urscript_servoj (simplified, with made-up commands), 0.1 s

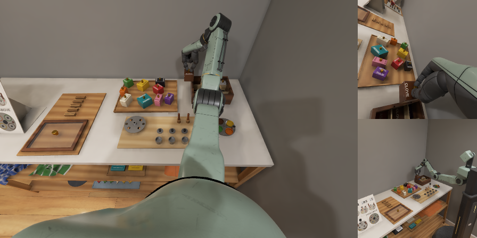R joints -8 70 52 34 -103 -52, 793 219 188, 0 0 -100, 28 96 0, 0, tips 20 44 148, 21 70 150, 8 53 82, -13 43 76. Torso joints 471. Base. Head 20 52. Camera 102 26 624, 58 22 -78, 35 -94 0
servoj([-0.1364, 1.2279, 0.9151, 0.6012, -1.7979, -0.9115])
rq_move(255)
set_thumb([0.020, 0.044, 0.148])
set_index([0.021, 0.070, 0.150])
set_middle([0.008, 0.053, 0.082])
set_ring([-0.013, 0.043, 0.076])
set_torso([0.471])
set_base([0.000, 0.000, 0.0000])
set_head([0.3567, 0.8995])

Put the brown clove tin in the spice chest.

servoj([-0.0741, 1.2243, 0.8952, 0.5960, -1.7754, -0.9191])
set_thumb([0.022, 0.060, 0.143])
set_index([0.024, 0.054, 0.144])
set_ring([-0.013, 0.043, 0.077])
set_base([0.000, 0.000, 0.0002])
set_head([0.3546, 0.8995])
